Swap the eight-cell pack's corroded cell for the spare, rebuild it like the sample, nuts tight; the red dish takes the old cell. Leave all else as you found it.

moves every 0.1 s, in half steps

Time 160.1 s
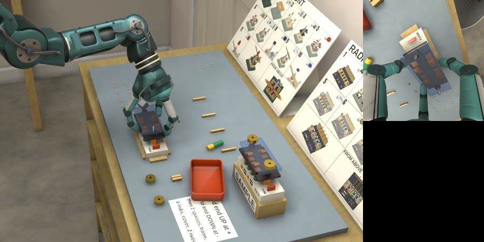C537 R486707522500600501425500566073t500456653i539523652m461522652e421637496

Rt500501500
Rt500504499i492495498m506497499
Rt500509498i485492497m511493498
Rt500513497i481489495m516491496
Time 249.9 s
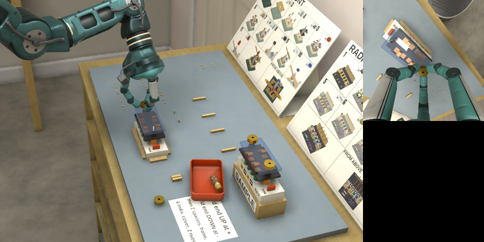C537 R480699532500600500454500589017t500483653i514508652m485508652e421636503

R501500502500612500500
R500498500500604500500
R499498498498566501500i489493494m513491493
R499498498498524501500i489493494m513491493
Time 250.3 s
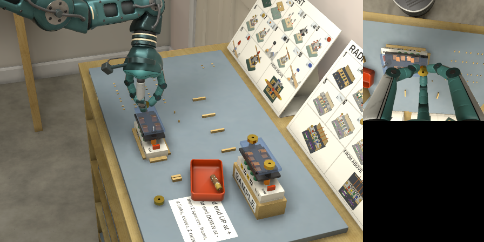C537 R480699532500600499513501599017t500483653i514508652m486508652e433623509

Ri489493494m513491493
Ri489493494m513491493
Rt500510496i492495496m510493495
Rt500503499i497498499m504497499
R502500499501498502500t500499500i501500500m499500500
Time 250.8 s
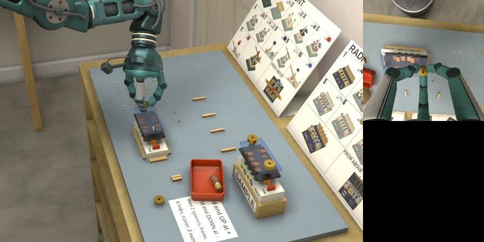C537 R480699532500600499513501599018t500482653i515509652m485509653e433622510

R502500499500494500500t500499500
R500500500502484499500t500498499i501501499m498501499
R500500500502446499500t500498499i501501499
R500500500500408500500t500494500i505503500m495503500
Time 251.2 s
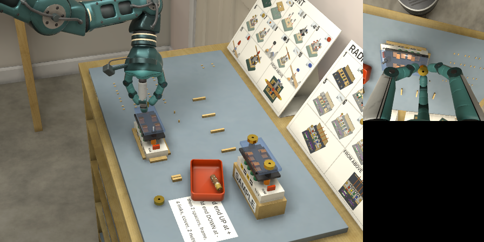C537 R480699532500600501494499600023t500479653i517510652m484510652e430627508

R497502499500392500500t500495499i506503500
R497500499500388500500t500497499
R497500497499388498500i501501501
R499500498499388498500t500501501
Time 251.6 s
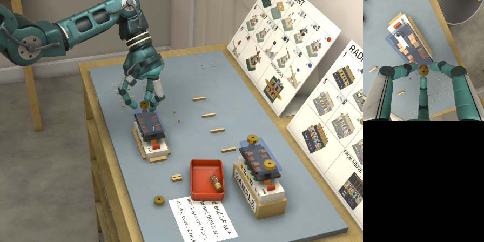C537 R480699532500600500423500563033t500475652i522513652m479512653e417640499

R499500498500388500500t500501501
R499500498500388500500
R499502498500388500500
R501500497502396499500
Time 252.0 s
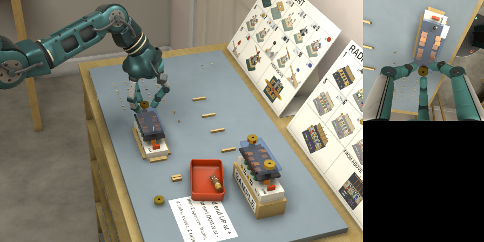C537 R480699532499600499401499485032t500476653i522512653m479512653e410647490

R502498499502434499500
R502500499
hold
R500500500500500500500
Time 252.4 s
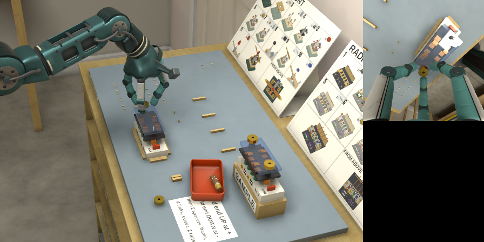C537 R480699532500600500409500458032t500476653i522512653m479512653e410648487

hold
hold
R499500498500502500500t500504500i497498500m503498500
R500502500500504500500t500506500i492495500m508496500
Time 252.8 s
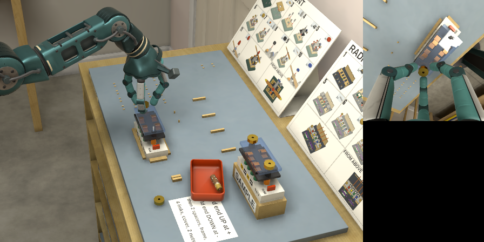C537 R480699531500600500409500458029t500478653i520512653m480511653e410648487

R501502502500506500500t500506500i495497500m505497500
R501500502500516500500t500506500i494497500m505497500
R500500500500552500500t500502499i498499499m503498499
R498500501498590501500t500505497i493496496m507496496
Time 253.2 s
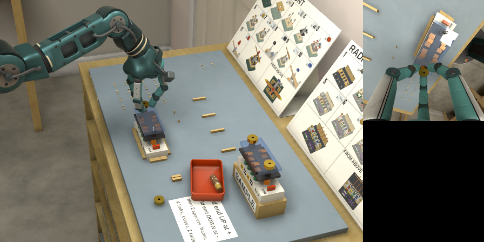C537 R480699532500600500401500484020t500482653i516509653m484509653e410647488

R500500500498610501500t500508496i489494494m511494494
R501500502500612500500t500510495i488493493m513493493
R501498502499612498500t500510495i487492493m513492493
R501498502499612498500t500511495i486492492m514492492
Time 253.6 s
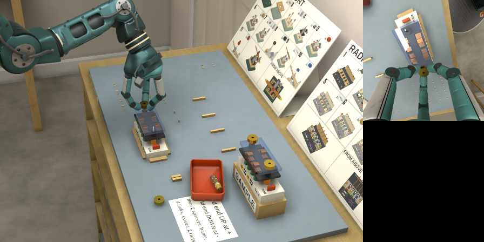C537 R480699532500600500422500563018t500483652i515509652m485509652e416642498

R501498502500612500500
R501498502500612500500
R502498504500612500500m513492493
R502498504500606500500
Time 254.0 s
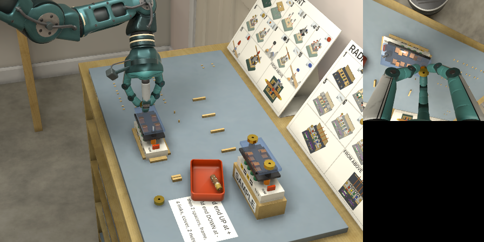C537 R480699532500600500493500600018t500483652i515509652m485508652e428629507

R500496500500566500500
R500496500500524500500
Rt500509496i488493494m511493494
Rt500507497i490494495m509495495
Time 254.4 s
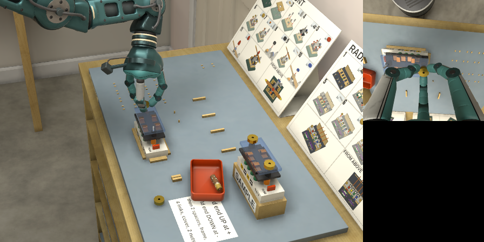C537 R480699532500600499513501599018t500483652i515509652m485509652e433622510

hold
hold
R502498504m510494495
hold
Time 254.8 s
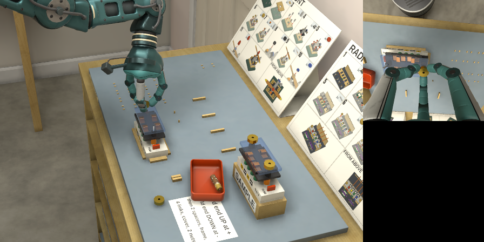C537 R480699532500600499513501599018t500482652i515509652m485509652e433622510

hold
R501498502t500509496i489494494m511494494
Rt500507496i490494495m510494495
Rt500508496
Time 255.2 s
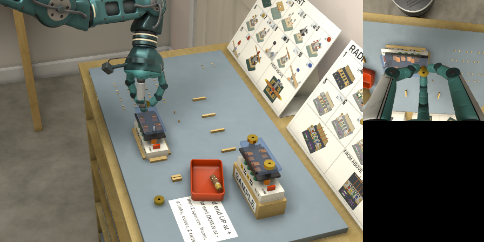C537 R481699532500600499513501599018t500482652i515509652m485509652e434621510

Rt500504499i495497498m505497498
R498498501500498500500t500500501i499500500m501500500
R498498501500496500500t500499500i501500500m499500500
R498498501500492500500t500499499i501501499m499501499
R500500500501466502500t500499499i502501499m498501499
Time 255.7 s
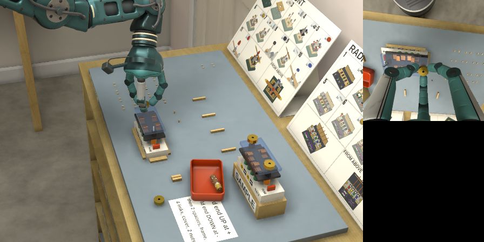C537 R480698532500600500510500600022t500480653i516509653m484509652e433622510

R500502500501426502500t500498500i502501500m497502500
R497502499500398500500t500496500i504502500m496503500
R497500497501390497500
R497500497500388500500
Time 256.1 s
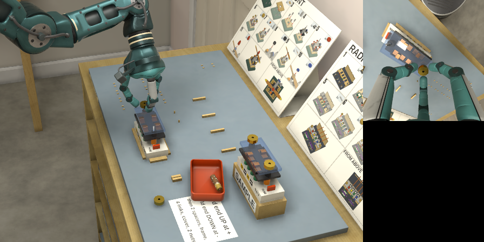C537 R480699532500600500446500584030t500476653i520511652m480511652e422636503

R497500499500388500500
R499500498500388500500
R501500497500388500500
R499500498502388499500
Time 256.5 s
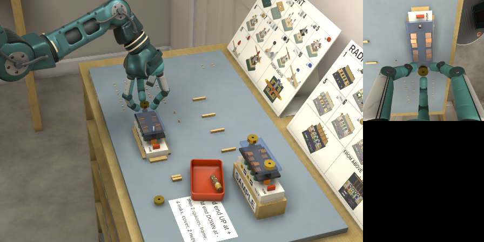C537 R480699532499600500401499517031t500476653i521512652m479512652e412645493

R499500498502388499500
R501500497501414497500
R502500499501458497500
hold
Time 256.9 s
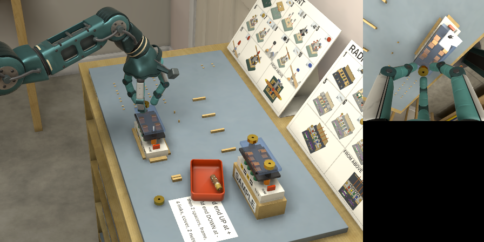C537 R480699532501600500409501458031t500476653i521512652m479512652e410648487

hold
R500500500
hold
hold
R498500496
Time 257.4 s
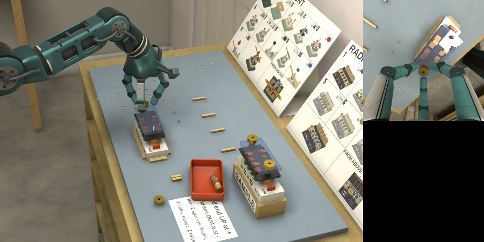C537 R480699532500600500409501458031t500476653i521512652m479512652e410648487

hold
hold
hold
Rt500506500i496497500m504498500
R500502500500502500500t500511500i491495500m509495500
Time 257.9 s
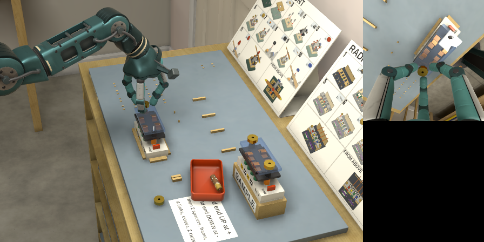C537 R480699531500600500409500458026t500479653i519511652m481511652e410648487

R500500500500506500500t500503499i497498499m503498499
R500500500498516501500t500505497i493496497m506496497
R498500501498552501500t500508495i490494494m510494494
R498500501500590500500t500510495i490494494m511494494
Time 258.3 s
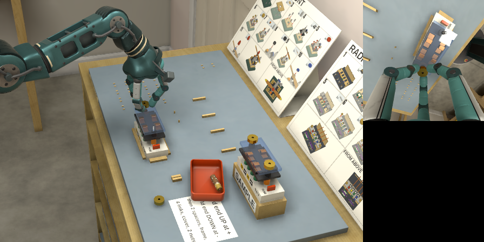C537 R480699531500600500401500484018t500482652i514508651m485509651e410647488

R500498500500610500500
R501498502500614500500
R503498501499612498500
R503498501499612498500m510494495
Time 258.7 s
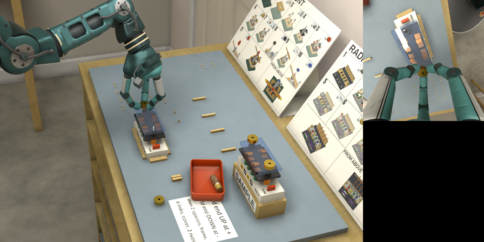C537 R480699532500600500422500562018t500482651i514508651m485509651e415642497

R503498501500612500500
R503498501500612500500
R503496501500612500500
R502496499500604500500
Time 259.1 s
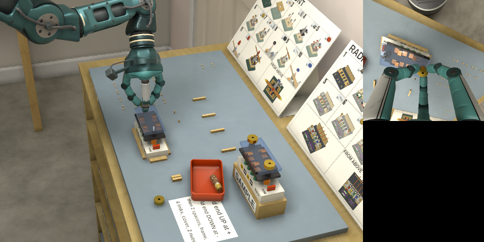C537 R480699532500600500493500600018t500482651i514508651m485509651e428629507

R501496497498566501500
hold
R500498500501504502500
R500498500t500508497m510493495
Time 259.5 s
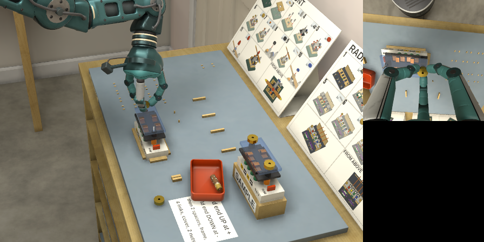C537 R480699532500600499513501599018t500482651i514508651m485509651e433622510

Ri492494496m510493495
Rm510493494
Rt500508496m509493494
R501500502i492494495m509493494
Ri492494495m509493495
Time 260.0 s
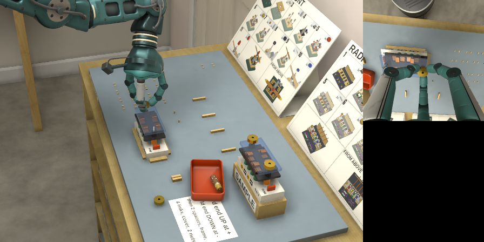C537 R480699532499600500513500599018t500482652i514508651m485509651e434621510

Ri492494495m509493495
Ri492494495m509493495
Ri492494496m509493495
Ri492494496m509492495
Rt500504498i496497498m505496498
Rt500501500i500500499m501500500
R500498500500496500500t500499500i501500500m499500500
R500498500500492500500t500498500i501501500m499501500
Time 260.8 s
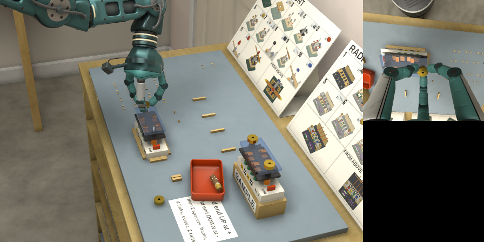C537 R480699532499600500512500599021t500481652i516509651m484509652e434621510

R500500500502466499500i501501500m498501500
R498502501502426499500t500498500i502501500
R497502499500398500500m499501499
R497500499499390498500t500499499
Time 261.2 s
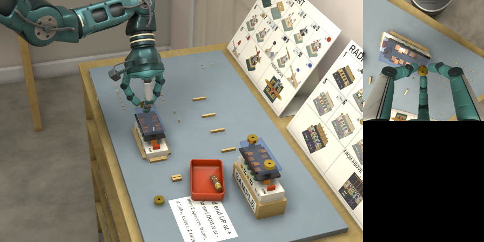C537 R480699532499600500465499594025t500478652i517510651m482510651e425632505

R497500499499388498500t500499500i501501500m499501500
R497500499500388500500t500499500i502501500m498501501
R499500498500388500500t500499501i503501501m497502502
R501500497500388500500
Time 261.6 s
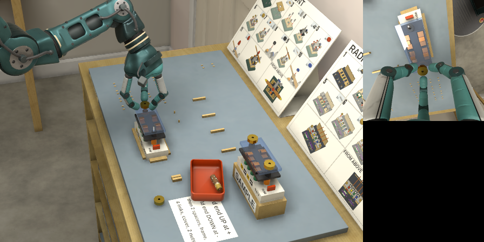C537 R480699532499600500407500537028t500477652i519511651m481511652e414643495

R499500498500388500500
R499500498502388499500t500499500
R502500499501412497500
R502500499501456497500
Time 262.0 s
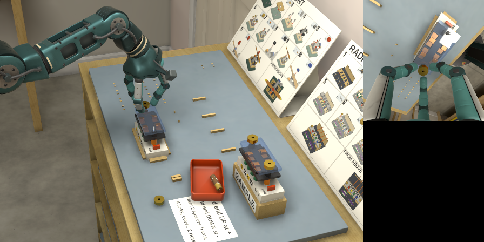C537 R480699532500600500407500462031t500476652i520512652m479512653e410648487

hold
hold
hold
hold
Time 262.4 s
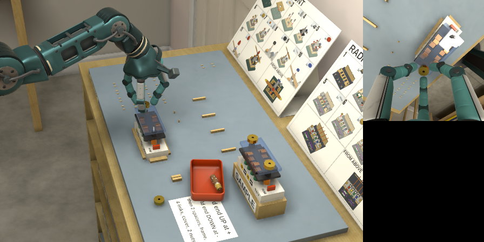C537 R480699532501600500410501457031t500476652i520512652m479512653e410648487

hold
R499502498
R499502498
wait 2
Rt500505500i496498500m505497500
R500498500500502500500t500511500i491495500m509495500
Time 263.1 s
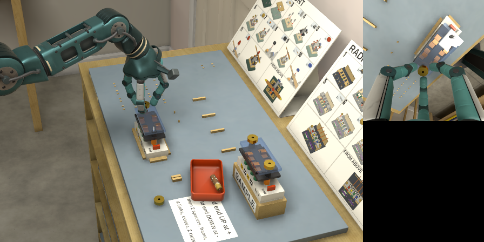C537 R480699532500600500409500458029t500477652i520511652m480511653e410648487

R500498500500508500500t500503499i496498499m504498498
R500500500500518500500t500505497i492496496m508495496
R498500501499552503500t500509495i489493493m511494493
R498498501498590501500t500508496i491495495m509495495
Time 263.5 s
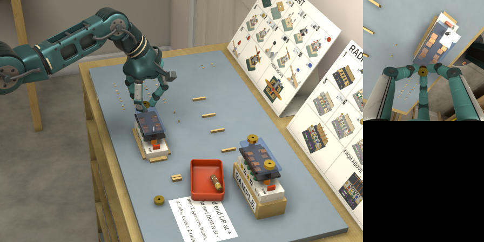C537 R480699532499600500403499475018t500481652i515508651m486508651e410647488

R500498500499608498500t500507498i493496497m506496497
R503498501499612498500t500507497i492495496m507495496
R503498501500614500500t500509496i491494495m509494495
R502498499500612500500i490494495m510494495
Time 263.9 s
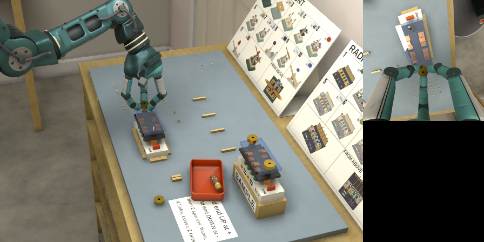C537 R480699532500600500416500554018t500481652i514508651m486508651e416642498

R502496499500612500500
R502496499500612500500
R503498501500612500500
R500496500498604501500
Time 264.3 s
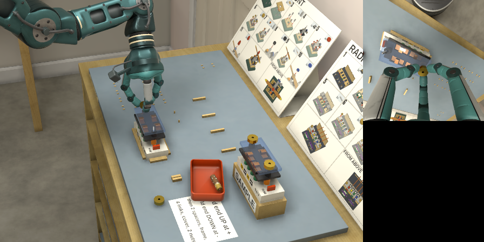C537 R480699532500600501483499599018t500482652i515508651m486508651e428629507

R499496498498566501500
hold
R499498498500504500500t500507497i492494496m507495496
Rt500505498i495495497m505496498
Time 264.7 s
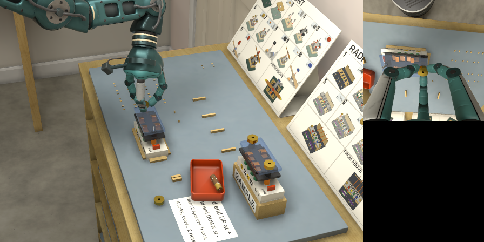C537 R480699532500600500513500599018t500482652i514508651m486508651e433622509

Ri494495496m505496497
Ri494495496m505496497
Ri494495497m505495497
R500498500t500506497i494495497m505495497
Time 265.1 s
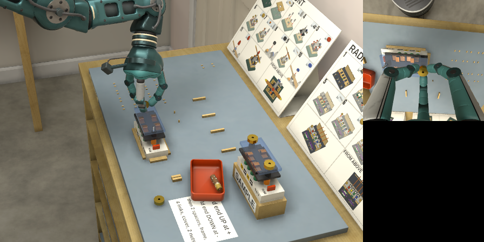C537 R480699532500600500513500599018t500481652i515509651m485508651e433622509

R501498502i495495497m505495497
Ri494495496m505495497
Ri494495496m505495497
Ri495495497m505495497
Ri495495497m505495497
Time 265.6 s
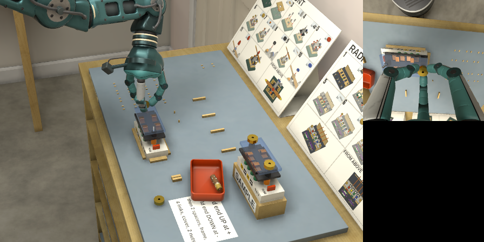C537 R481699532500600500513500599018t500481652i515508651m485508651e434622510

Rt500503499i497497499m502497499
R500498500500498500500t500499500i499500500m500500501
R499498498500496500500i501500500m499500500
R499498498500492500500t500498499i501501499m499501499
R499500498500466500500t500498500i501501499m498501499
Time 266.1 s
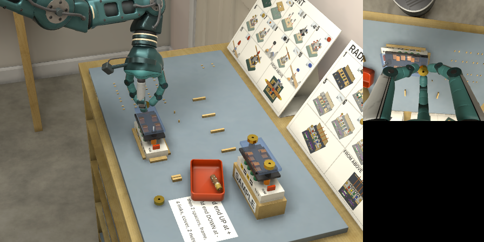C537 R480699532500600500510500600022t500480652i516510652m484509652e433623509

R500500500500426500500t500498500i502501499
R497502499500398500500m498501500
R497500499500390500500
R497500499500388500500t500499500i501501500m498501500
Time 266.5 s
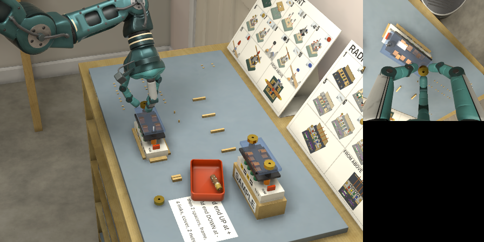C537 R480699532500600500446500584026t500478652i518510651m482510651e422635503

R499500498500388500500i502501501m498501501
R499502498500388500500t500498501m498501501
R499500498500388500500i502501501m498501501
R499500498502388499500
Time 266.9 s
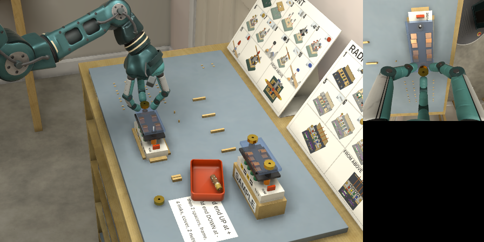C537 R480699532499600499401499517030t500476652i520511652m480511652e412645493

R499500498502388499500
R501500497501412497500
R502500499501456497500
hold
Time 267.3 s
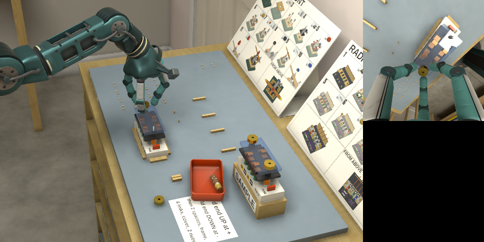C537 R480699532501600500409501459031t500476653i521512652m480512652e410648487

hold
R500500500
hold
hold
R499500498
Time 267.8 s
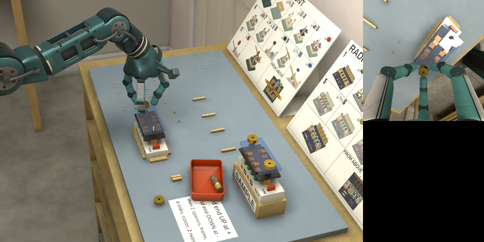C537 R480699532501600500409501458031t500476653i521512652m480512652e410648487

R497500499
hold
hold
hold
Rt500506500i496498501m505497500
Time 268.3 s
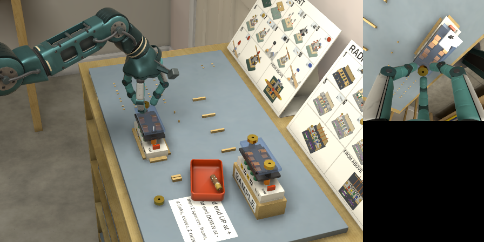C537 R480699532501600500409501458031t500476653i521512652m480512652e409648487

R500500500498502501500t500511500i492495501m509495500
R502500499500506500500t500503499i497498499m504498499
R500500500500516500500t500505497i494497496m506496496
R499500498501554502500t500508495i491495494m510494493
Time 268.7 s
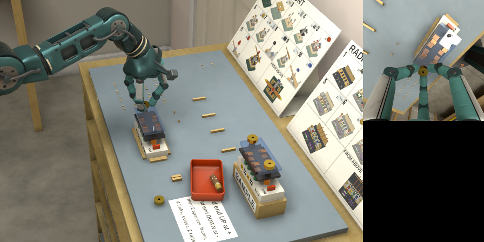C537 R480699532500600500407500463020t500481652i516509651m484509652e410648487

R500500500501590502500t500510495m511493493
R501498502498608501500t500508496i493496496m509495495
R501498502497612499500t500508496i492495496m510494495
R501498502499614498500
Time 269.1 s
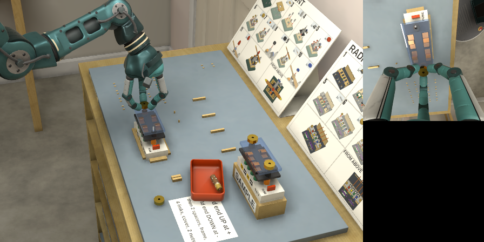C537 R480699532500600500411500545018t500482651i515509651m485508651e414644495

R501498502499612498500
R501498502500612500500
R501498502500612500500
R503498501500612500500
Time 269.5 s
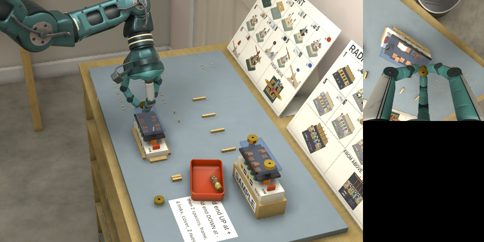C537 R480699532500600500473500596018t500482651i515509651m486508651e424633505

R502496499500604500500
R500496500500566500500
R499496498498526501500
Rt500507497i494496497m507495496
